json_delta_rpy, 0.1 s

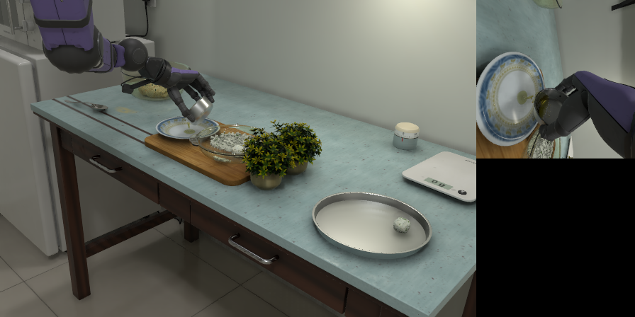R 249 -519 846, -52 -31 -80, 39 -92 11, 73, tips 15 3 123, 22 92 122, 4 89 123, -12 85 120, -28 86 105. Base. Camera -655 322 1272, 61 -68 -42, -73 -68 3

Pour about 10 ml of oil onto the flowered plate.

{"arm": {"grip": 0.62}}
